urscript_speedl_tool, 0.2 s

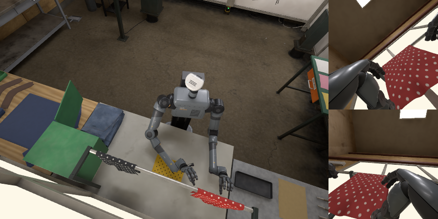R 268 1212 155, 30 -24 -92, -7 -97 23, 73, tips 17 2 123, 28 91 125, 6 91 124, -17 91 121. L 465 1216 99, -30 -23 -92, -8 97 -22, 73, tips 17 -2 124, 28 -91 125, 6 -91 125, -17 -91 121. Base. Camera 2290, 4 86 51, 100 -5 0

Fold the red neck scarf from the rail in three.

speedl(in_tool([-0.006, -0.003, 0.010, 0.00, -0.04, -0.01]), a=5) # right
rq_move(67) # right
set_thumb([-0.001, 0.005, 0.000]) # right
set_index([0.001, -0.006, 0.000]) # right
set_middle([0.000, -0.006, 0.000]) # right
set_ring([-0.002, -0.006, 0.000]) # right
speedl(in_tool([-0.001, 0.006, 0.018, 0.00, 0.00, 0.00]), a=5) # left
rq_move(66) # left
set_thumb([0.000, 0.000, 0.000]) # left
set_index([0.000, 0.000, 0.000]) # left
set_middle([0.000, 0.006, 0.000]) # left
set_ring([0.000, 0.006, 0.000]) # left
set_base([0.000, 0.000, 0.00])
